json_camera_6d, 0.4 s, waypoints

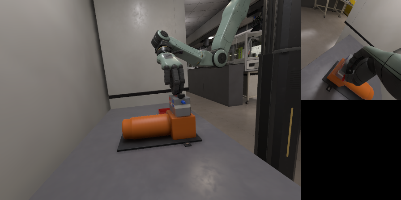R 105 -42 570, 9 98 18, 14 17 -97, 26, tips 19 34 149, 30 79 150, 8 79 150, -13 49 80. Camera 260, -10 -98 -19
{"arm": {"position": [0.105, -0.042, 0.570], "rotation": [0.985, -0.116, 0.125, 0.144, 0.170, -0.975], "gripper": 0.026, "thumb": [0.019, 0.034, 0.149], "index": [0.030, 0.079, 0.150], "middle": [0.008, 0.079, 0.150], "ring": [-0.013, 0.049, 0.080]}}

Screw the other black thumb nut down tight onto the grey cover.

{"arm": {"position": [0.106, -0.043, 0.569], "rotation": [0.990, -0.117, 0.081, 0.101, 0.177, -0.979], "gripper": 0.006, "thumb": [0.020, 0.041, 0.148], "index": [0.030, 0.075, 0.150], "middle": [0.008, 0.074, 0.150], "ring": [-0.013, 0.049, 0.080]}}
